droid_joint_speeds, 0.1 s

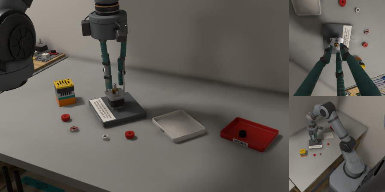R joints 31 -35 39 99 -13 48 -104, 584 -53 96, 0 -1 -100, -99 -10 0, 30. Torso joints 816. Base. Camera -217 -584 535, 78 42 -46, 46 -89 -3

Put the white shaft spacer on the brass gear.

[-0.06, 0.10, -0.38, -0.20, -0.19, 0.68, -0.25, 0.80, -0.001, 0.000, 0.000, 0.00]
